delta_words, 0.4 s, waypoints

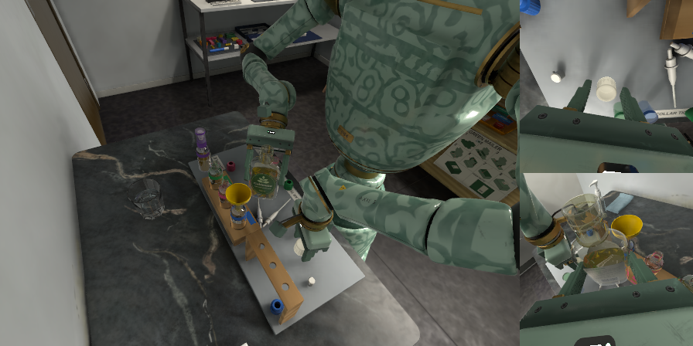R 37 457 401, -13 54 -83, -99 1 16, 72. L 137 574 291, 0 100 0, -19 0 98, 52. Base. Camera 607, 4 74 67, 100 -6 0

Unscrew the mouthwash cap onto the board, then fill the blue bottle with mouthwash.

R right 3 up 8 near 4 tipaway 1 cw 3 tipright 7 close 7 L left 1 up 37 tipaway 2 cw 2 tipleft 4 open 2 B500500500
